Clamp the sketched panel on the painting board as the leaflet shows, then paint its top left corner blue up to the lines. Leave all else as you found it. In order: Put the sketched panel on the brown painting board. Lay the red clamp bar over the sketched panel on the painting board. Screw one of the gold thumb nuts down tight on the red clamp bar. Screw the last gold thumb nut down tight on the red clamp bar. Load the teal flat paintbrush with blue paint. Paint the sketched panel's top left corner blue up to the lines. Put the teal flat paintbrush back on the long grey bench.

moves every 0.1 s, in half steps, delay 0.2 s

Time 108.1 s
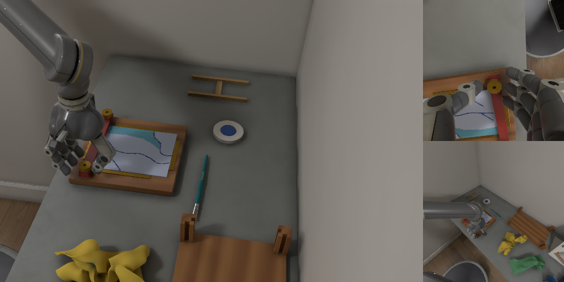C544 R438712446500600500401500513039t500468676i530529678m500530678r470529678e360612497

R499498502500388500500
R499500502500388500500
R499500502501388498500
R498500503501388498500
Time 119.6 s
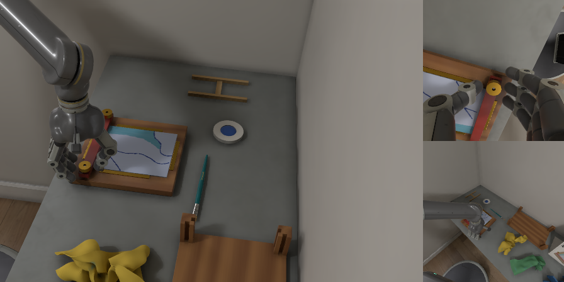C544 R438714446500600500401500489038t500468676i530529678m500530678r470529678e359609494

R499492502t500512500i500488500
Rt500502499i500499499m500499500r500499500
Rt500505498i500499499m500498499r500500499
R500498500t500509495i500498498m500495497r500499498
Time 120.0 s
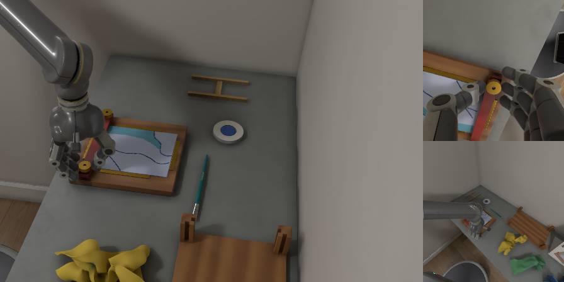C544 R438713446500600500401500489024t500476677i530519678m500523679r470519678e359609494

Rt500513495i500495498m500493497r500495498
hold
Ri500496499m500492497r500496499
Rm500491498r500498500
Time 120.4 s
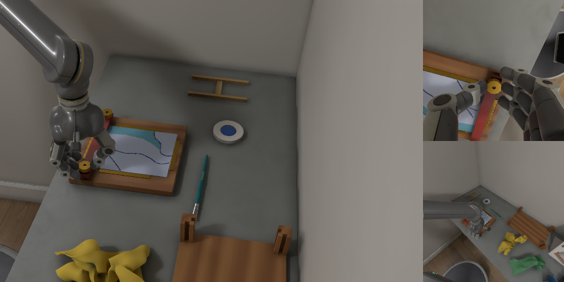C544 R438713446500600500401500489023t500478675i530518676m500524678r470518676e359609494

hold
Rr500499500
Rt500511496m500490497
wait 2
R498498499500516500500
R498498499500530500500
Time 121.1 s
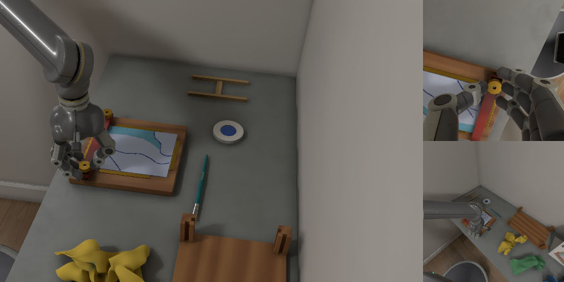C544 R439713446500600500401500490023t500478675i530515676m500524678r470516676e359609494

R497498501500536500500t500511497i500499500
R497500501502536501500m500489497r500499500
R498500499502536501500
R497500498499536502500i500499500
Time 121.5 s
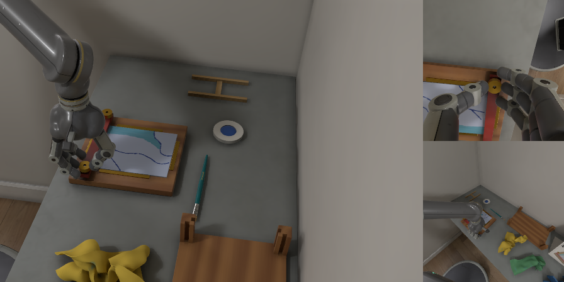C544 R439713446500600500401500511021t500479675i530514676m500523678r470516676e359613497

R497500498499522502500m500489497r500499500
R497500498500508500500t500511496i500499500
Rr500499500
hold
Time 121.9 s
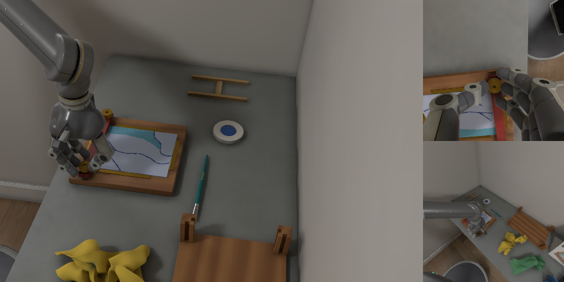C544 R439712446500600500405500530020t500480675i530513676m500523678r470514676e360617501

R500500500500500500500
hold
Ri500499500m500488496r500499500
hold
Rt500509497m500489497
Rt500504499m500496499
Rt500499500i500501500m500501500r500501500
Rt500498500i500503500m500502500r500503500
Rt500497500i500505500m500503500r500505500
Rt500496499i500505500m500504499r500505500
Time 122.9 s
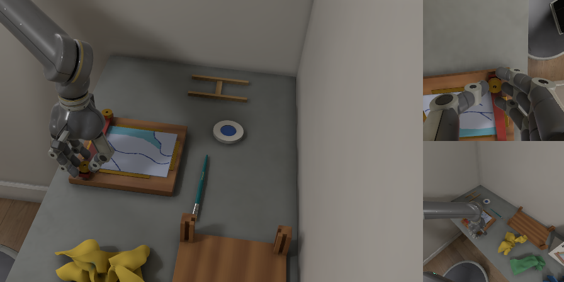C544 R439712446500600500405500530022t500479675i530512675m500524679r470513676e360617501

Rt500491500i500512501m500507500r500511501
Rt500491500i500512502m500503500r500511502
Ri500511502r500510502
hold
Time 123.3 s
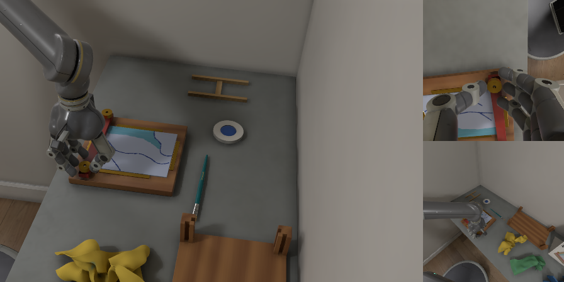C544 R438712446500600500405500531033t500473675i530521676m500530678r470521676e360617501

hold
Rr500502500
hold
hold
R498486499t500493500i500508500m500507499r500507500
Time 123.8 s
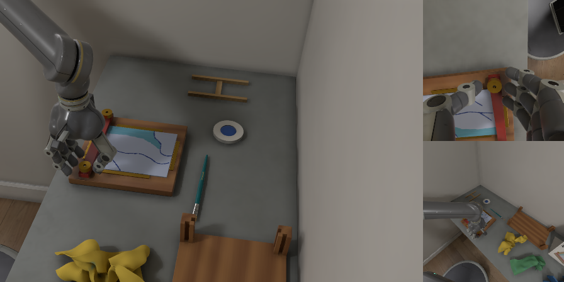C544 R439712446500600500405500531039t500468675i530529678m500530678r470529678e360617501

R498474499t500485500i500516500m500515499r500516500
R498468499t500484500i500517500m500516499r500516500
R500472500m500512500
R500482500
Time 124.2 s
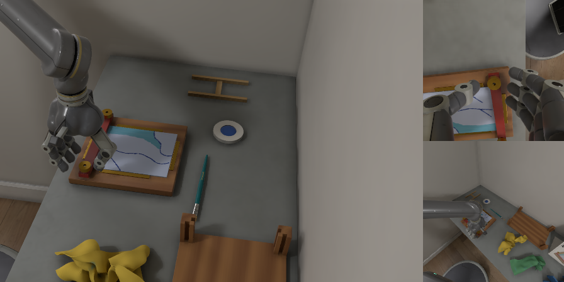C544 R438709446501600500405501531055t500460676i530538678m500538678r470538678e359616500

hold
hold
hold
Rt500497501i500504501m500502501r500505501
Rt500487504i500520502m500513503r500521502
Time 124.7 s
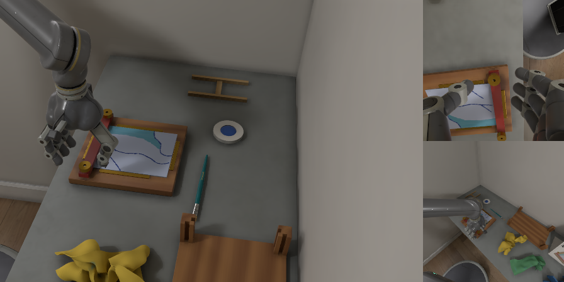C544 R438706446500600500405500531072t500452675i530546678m500547678r470546678e358614499

Rt500471504i500550496m500528503r500545499
Rt500461500i500564486m500533501r500568482
Rt500468497i500552483m500531497r500551482
Rt500481497i500530484m500520497r500534481
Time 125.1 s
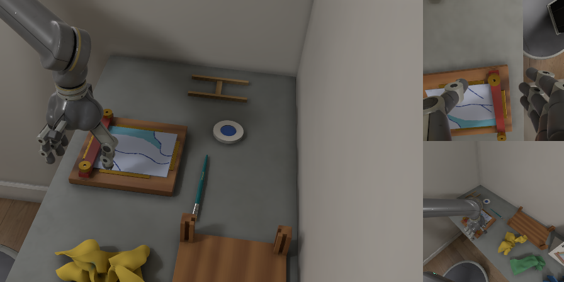C544 R438706446500600500405500531120t500428680i530590677m500571681r470589678e358614499

Rt500491498i500514489r500515489
Rt500495498i500508493r500509493
Rt500497499i500506495
R507496499500492500500t500507499m500491500
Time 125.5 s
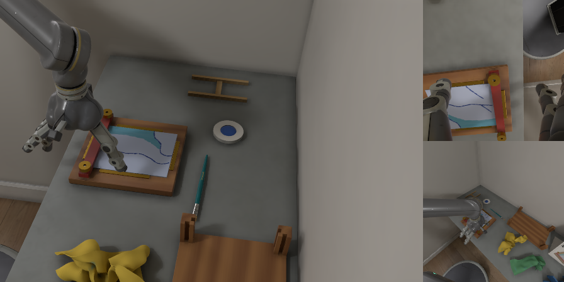C544 R438706446500600500405500531152t500409677i530620661m500591678r470623659e358614499

R521490500499478502500t500511500m500487500
R538486501499460502500
R557486500500438500500t500509499m500491499
R569484499500426500500t500508499m500490499
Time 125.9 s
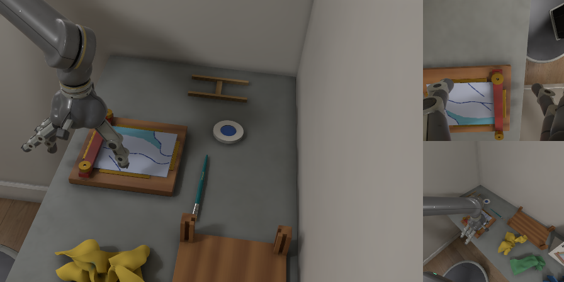C544 R443704446499600499401500514138t500418677i530625657m500579679r470623658e361611495

R572484501500424500500t500507499m500489499
R571484503500424500500t500507500m500489500
R571484500501424498500t500507500m500488500
R571486500501424498500t500507500m500487500
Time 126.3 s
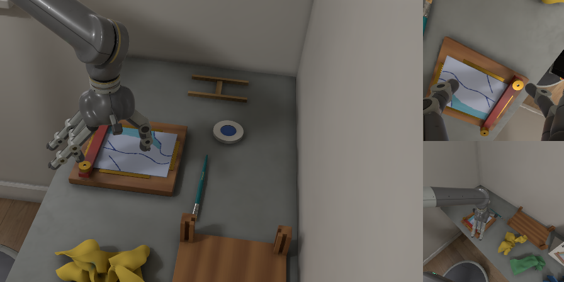C544 R458700446499600499410498457118t500426676i530625657m500567678r470623658e371605483

R571486500501424498500t500508500m500488500
R572484501501424498500t500509500m500488500
R571484500501426498500t500509500m500488496
R570486502500426500500t500509500m500488491
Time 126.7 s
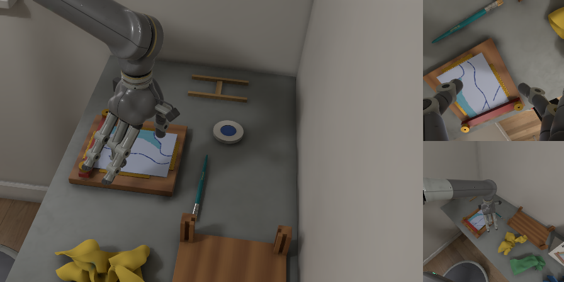C544 R474697446499600499449498414096t500434676i530625657m500553678r470623658e382604473

R571486503500424500500t500509500m500487486
R571488500501424498500t500510500
R568494497501424498500t500510500m500496493
R565504495501424498500t500510497m500498495
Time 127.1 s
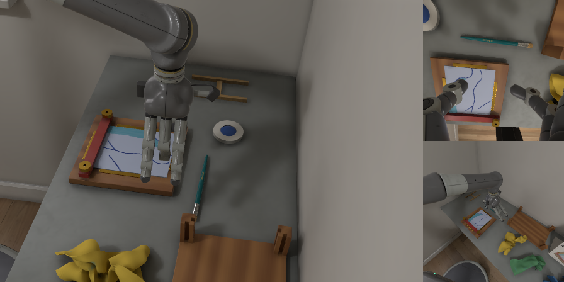C544 R488694447499600498499498400073t500442676i530625657m500538667r470623658e391606466

R559518492501424498500t500512490
R554532484501424498500t500512486
R549542481501424498500t500511486
R540546481501434498500t500508498i500499501m500493498r500499500
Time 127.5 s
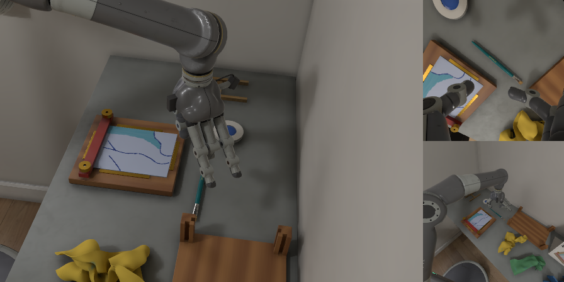C544 R503697445501600498561498421054t500457669i530625657m500534661r470623658e405615455

R528542486501454498500t500497503i500500499m500500499r500501499
R516528493501474498500t500499499m500501500r500502498
R504512497501490498500t500501495i500501499m500501500
Rt500505498i500499500m500492498r500501499
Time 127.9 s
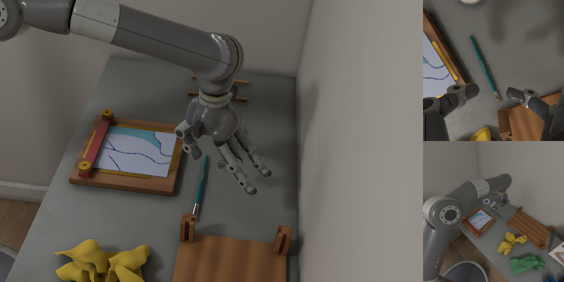C544 R510705442501600499585498447046t500462665i530623659m500532659r470621661e411620451

R500500500t500498501i500504496m500501501r500503497
Rt500499498m500502500
Rt500499497i500505496m500505501r500505496
R497514496498496499500t500500496
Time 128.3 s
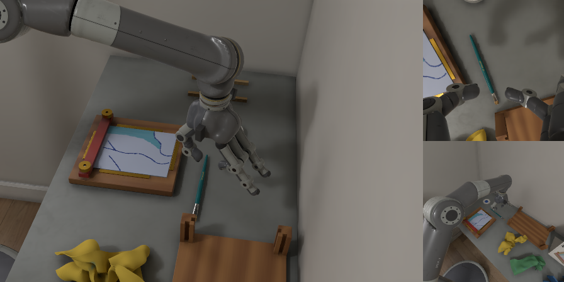C544 R510706441502600499586498450045t500463662i530619662m500532660r470621661e412620450

R493536492497486498500i500505496e497500510
R491554488497482498500t500500499i500504496r500501499e497500510
R491556488497482496500i500502498e499500506
R493552492499488497500
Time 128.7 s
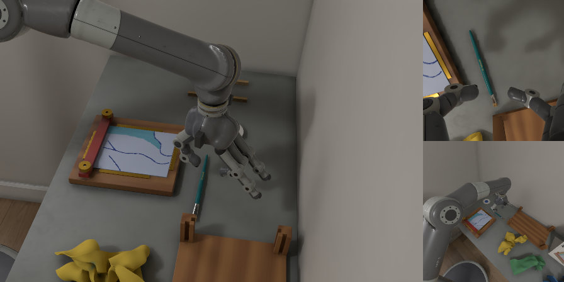C544 R509713440503600498590496457047t500464658i530623658m500534660r470625657e411620451

R496548495
R498540499500498500500
R500528500
R500518500
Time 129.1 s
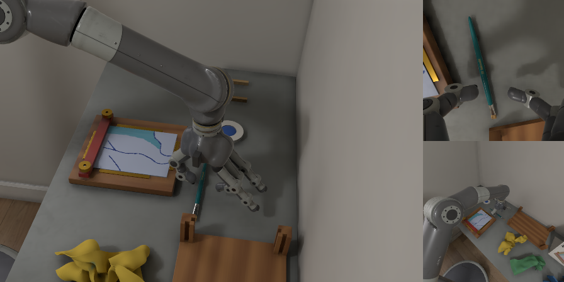C544 R508723439504600498593495462047t500464658i530624657m500534660r470625657e413622452

R500516500
R500512500
hold
hold
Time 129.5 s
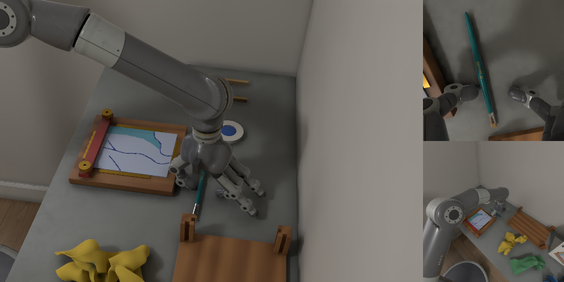C544 R508727439504600498593495463047t500464658i530624657m500534660r470625657e413624452

Rt500503500m500496500
Rt500504500
Rm500495500
Rt500505500m500496500
Rt500506500m500496500
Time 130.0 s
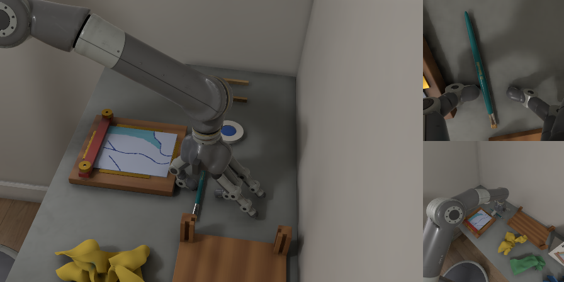C544 R508727439504600498593495463041t500466658i530624657m500530660r470625657e413624452

Rm500496500
Rm500496500
Rt500503500m500496500
Rt500503500m500496500
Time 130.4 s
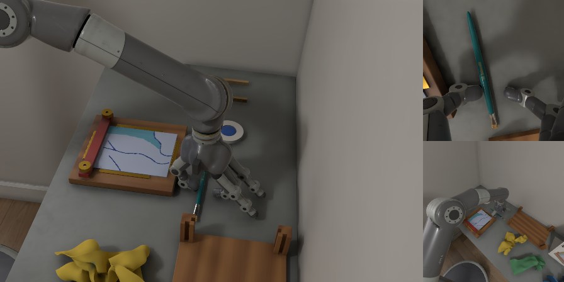C544 R508727439504600498593495463031t500471658i530624657m500526660r470625657e413624452

Rt500503500m500496500
Rt500503500m500496500
Rt500504500m500496501
Rt500504500m500496501
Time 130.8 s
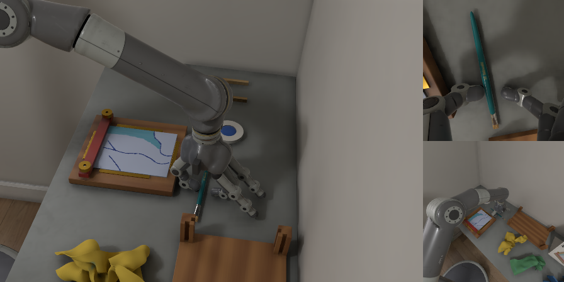C544 R508727439504600498593495463024t500474658i530624657m500521660r470625657e413624452

Rt500504500m500495500
Rt500504500m500495500
Rt500504500m500495500
Rt500504500m500495500
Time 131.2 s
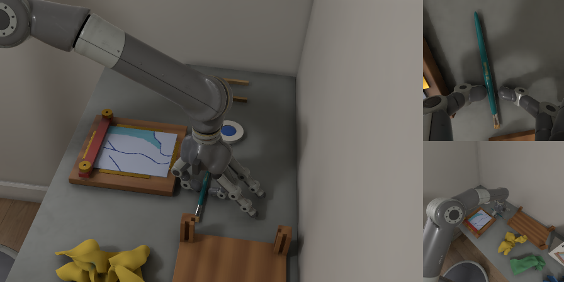C544 R508727439504600498593495463016t500477658i530624657m500517660r470625657e413624452

Rt500504500m500495500
Rt500504500m500495500
Rt500500499m500499499
Rt500502498i500496504m500496497r500496503
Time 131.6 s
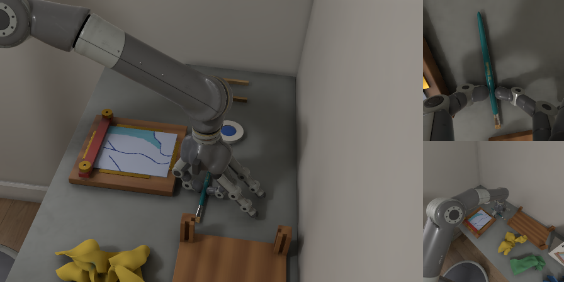C544 R508727439504600498593495463007t500481659i530624657m500512661r470625657e413624452

Ri500493506r500493506
Rt500504498i500493506m500494497r500493506
Rt500503499i500492506m500496499r500492506
Ri500492506r500492506
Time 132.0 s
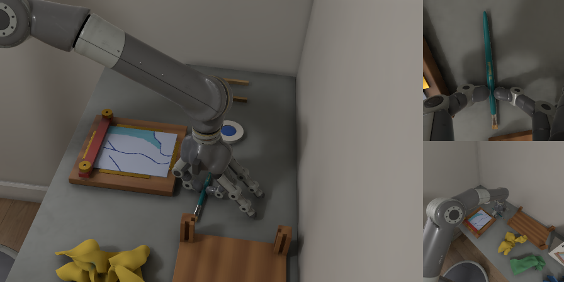C544 R508727439504600498593495463005t500482657i530619662m500510659r470619662e413624452

Ri500492506r500492506
Ri500492505m500496498r500492505
Ri500494504r500492505
hold
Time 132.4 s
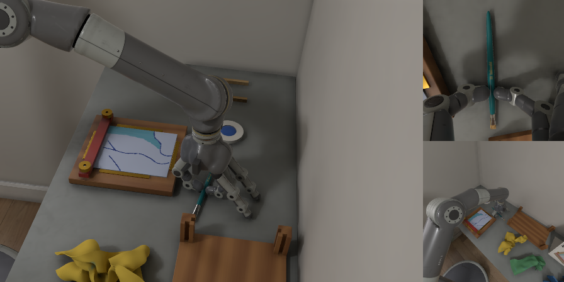C544 R508727439504600498593495463005t500482657i530612668m500510660r470612667e413624452

Rt500503499i500494503m500495498r500494504
R500496500
R498490499
R498486499i500494503r500497501
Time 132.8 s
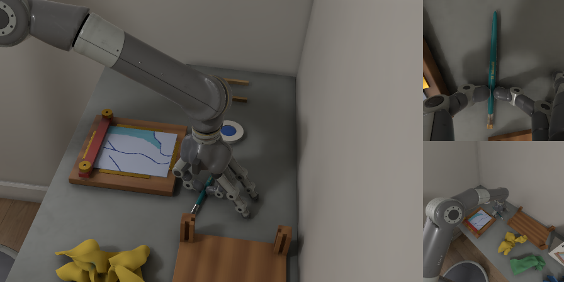C544 R509726439505600498593494463004t500482657i530606671m500510660r470606671e413623452

R500480500
R500476500
R500476500r500498501
R500484500
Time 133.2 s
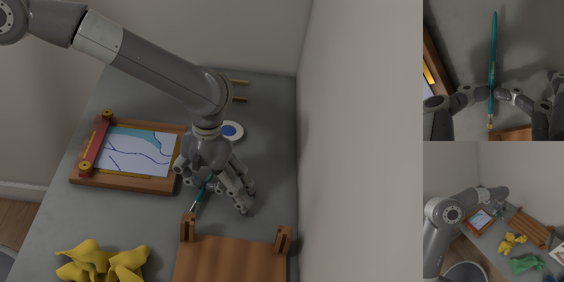C544 R508722439504600498593495463004t500482658i530600673m500510660r470602672e412622451

hold
hold
R500478500
R502456501501502498500
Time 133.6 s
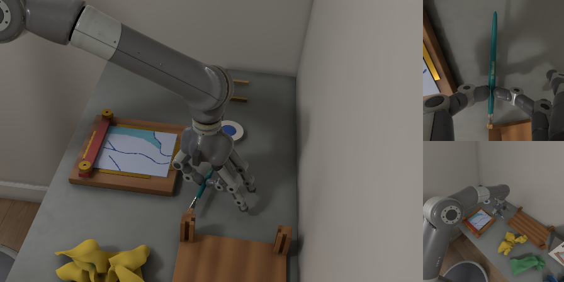C544 R508720439504600498593495463004t500482658i530600674m500510660r470600674e412621451

R508444514504510493500
R515448527507520488500
R526460544512530479500
R532474554516538472500
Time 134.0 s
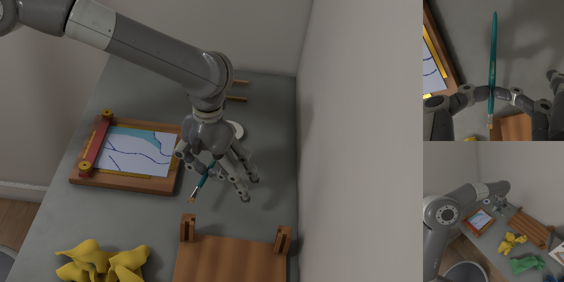C544 R510710442510600500589491455004t500482658i530600674m500510660r470600674e408617452

R535480561517542469500
R537480562520544468500
R537480562520544468500
R537480562518544467500
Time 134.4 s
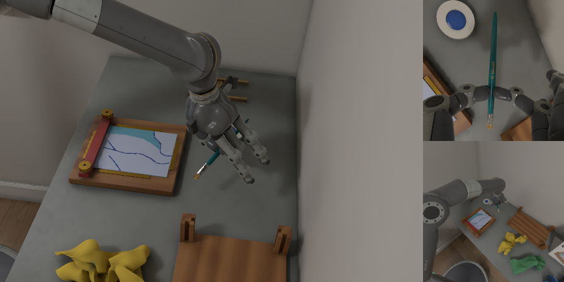C544 R517705453529596506571483432004t500482658i530600674m500510660r470600674e403613456

R538480564518544467500
R537480566518544467500
R536482563517546469500
R538482564517546469500
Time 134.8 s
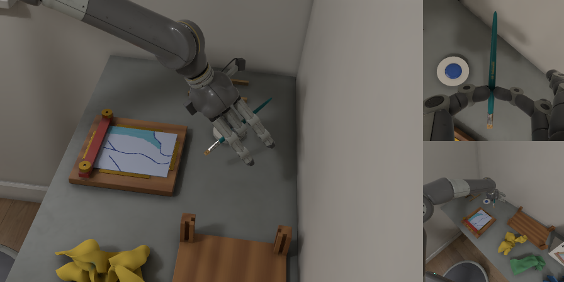C544 R527700468555583504535481408004t500482658i530600674m500510660r470600674e395611469

R539482565517544466500
R539482563516542468500
R532484554513536473500
R522490542510526478500
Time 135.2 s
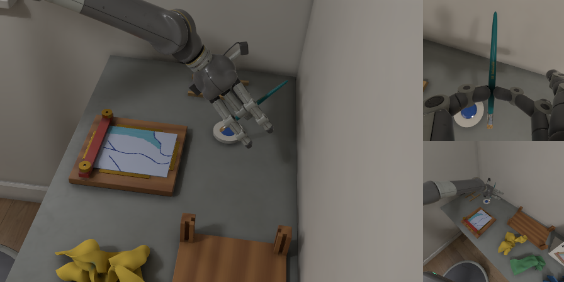C544 R536695481572569493499491400004t500482658i530600674m500510660r470600674e390623487

R512494523505514487500
R503498506501504494500
hold
hold
